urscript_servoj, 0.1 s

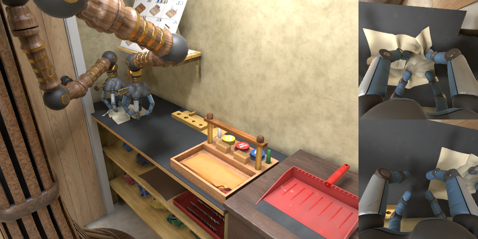R joints -5 61 -101 76 62 -69 35, 528 248 860, 2 9 -100, 61 79 9, 64, tips 0 -42 179, 42 0 179, 0 42 179, -42 0 179. L joints 14 3 13 101 0 -105 -68, 510 453 834, 0 -2 -100, -76 65 -2, 64, tips 0 42 179, 42 1 179, 0 -42 179, -42 0 179. Torso joints 522. Base. Camera -172 -1010 1531, 54 71 -46, 78 -63 -5
servoj([-0.0803, 1.0609, -1.7555, 1.3269, 1.0801, -1.1986, 0.6173]) # right
rq_move(172) # right
set_thumb([0.000, -0.042, 0.179]) # right
set_index([0.042, 0.000, 0.179]) # right
set_middle([0.000, 0.042, 0.179]) # right
set_ring([-0.042, 0.000, 0.179]) # right
servoj([0.2496, 0.0574, 0.2312, 1.7701, 0.0067, -1.8278, -1.1870]) # left
rq_move(171) # left
set_thumb([0.000, 0.042, 0.179]) # left
set_index([0.042, 0.001, 0.179]) # left
set_middle([0.000, -0.042, 0.179]) # left
set_ring([-0.042, 0.000, 0.179]) # left
set_torso([0.522])
set_base([0.000, 0.000, 0.0000])

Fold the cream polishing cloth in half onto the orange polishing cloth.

servoj([0.2509, 0.0608, 0.2320, 1.7829, 0.0059, -1.8441, -1.1890]) # left
rq_move(170) # left
set_index([0.042, 0.000, 0.179]) # left
set_ring([-0.043, 0.000, 0.179]) # left
set_base([0.000, 0.000, 0.0004])
